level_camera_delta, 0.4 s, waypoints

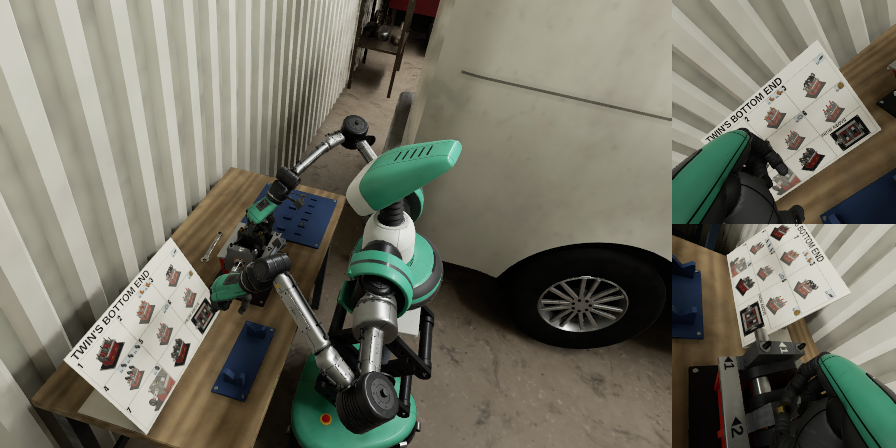R -121 937 1027, 1 100 0, -81 1 -58, 0, tips 17 35 106, 19 56 107, 6 44 66, -9 40 59, -21 40 54. L -141 830 645, 0 100 -1, 97 -1 -24, 22, tips 15 -21 124, 15 -72 125, 6 -43 74, -10 -40 66, -21 -39 60. Base. Camera 1112, 9 63 77, 99 -14 0

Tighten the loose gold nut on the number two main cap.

R502499501500585500499t502515492i503486491m500501497r499502498l500501497 L500500500t500500500i500500500m500500499r500500500l500500500 B500500500
